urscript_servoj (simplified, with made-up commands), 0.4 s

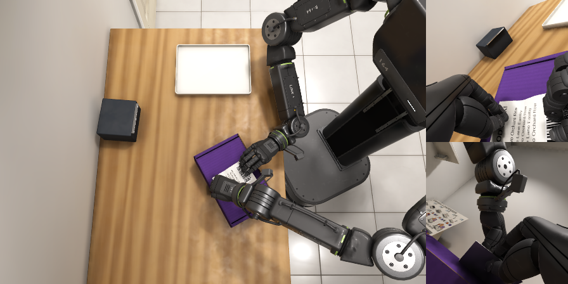R joints 34 27 -88 96 -71 -68 112, 505 -1 102, 86 20 -47, 46 11 88, 0, tips 13 34 104, 18 43 106, 4 43 105, -10 42 102, -23 40 92. L joints 69 24 -92 76 72 -32 10, 584 -2 85, 0 -13 -99, -68 73 -9, 0, tips 11 -40 102, 17 -42 105, 2 -39 103, -10 -42 102, -23 -44 92. Torso joints 841. Base. Camera 666 109 1056, -11 -24 -96, -90 43 0
right: servoj([0.5956, 0.4640, -1.5442, 1.6746, -1.2363, -1.1821, 1.9497])
right: rq_move(255)
right: set_thumb([0.013, 0.034, 0.104])
right: set_index([0.018, 0.043, 0.106])
right: set_middle([0.004, 0.043, 0.105])
right: set_ring([-0.010, 0.042, 0.102])
right: set_little([-0.023, 0.040, 0.092])
left: servoj([1.2015, 0.4256, -1.6119, 1.3315, 1.2492, -0.5659, 0.1754])
left: rq_move(255)
left: set_thumb([0.011, -0.040, 0.102])
left: set_index([0.017, -0.042, 0.105])
left: set_middle([0.002, -0.039, 0.103])
left: set_ring([-0.010, -0.042, 0.102])
left: set_little([-0.023, -0.044, 0.092])
set_torso([0.841])
set_base([0.000, 0.000, 0.0000])

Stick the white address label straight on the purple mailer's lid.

right: servoj([0.5964, 0.4647, -1.5439, 1.6752, -1.2350, -1.1811, 1.9488])
right: rq_move(254)
right: set_thumb([0.013, 0.031, 0.104])
right: set_index([0.018, 0.045, 0.107])
right: set_middle([0.004, 0.045, 0.106])
right: set_ring([-0.010, 0.044, 0.102])
right: set_little([-0.023, 0.042, 0.092])
left: servoj([1.1974, 0.4250, -1.6135, 1.3251, 1.2533, -0.5639, 0.1691])
left: rq_move(253)
left: set_thumb([0.016, -0.062, 0.090])
left: set_index([0.016, -0.026, 0.097])
left: set_middle([0.004, -0.033, 0.100])
set_base([0.000, 0.000, 0.0002])
